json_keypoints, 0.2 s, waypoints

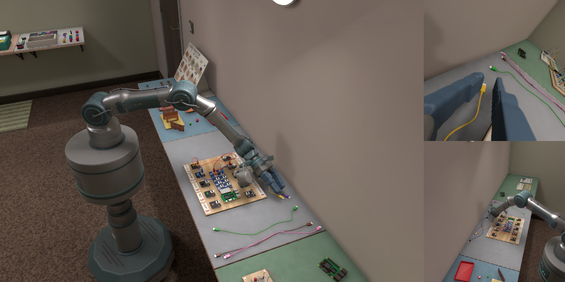R 455 -728 48, -5 -88 -46, -97 -6 21, 22. Base. Camera -439 -1294 1063, 54 60 -58, 73 -68 -3
{"arm": {"points": [461.1, -621.7, 103.5, 476.0, -726.6, 43.4, 435.0, -729.2, 52.4]}, "base": [0.0, 0.0, 0.000]}

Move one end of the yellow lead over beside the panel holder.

{"arm": {"points": [461.4, -622.9, 89.9, 480.1, -728.4, 32.0, 439.4, -732.6, 41.6]}, "base": [-0.1, -0.1, 0.000]}
